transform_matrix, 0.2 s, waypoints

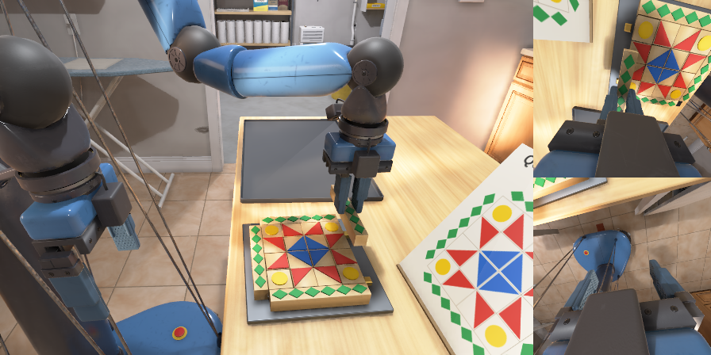R 171 -228 108, 10 0 -99, 0 -100 0, 94. L 498 -59 86, 0 0 -100, -100 -7 0, 19. Base. Camera 348 -501 406, 2 85 -52, 100 -2 1
right matrix: 0.995 0.001 0.102 0.171 0.001 -1.000 0.001 -0.228 0.102 -0.001 -0.995 0.108; gripper: 0.094
left matrix: 0.073 -0.997 -0.003 0.498 -0.997 -0.073 0.002 -0.059 -0.003 0.003 -1.000 0.086; gripper: 0.019
base: 0.000 0.000 0.000

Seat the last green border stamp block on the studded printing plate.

right matrix: 0.995 0.001 0.102 0.171 0.001 -1.000 0.001 -0.228 0.102 -0.001 -0.995 0.109
left matrix: 0.074 -0.997 0.000 0.507 -0.997 -0.074 -0.004 -0.090 0.004 0.000 -1.000 0.079; gripper: 0.008
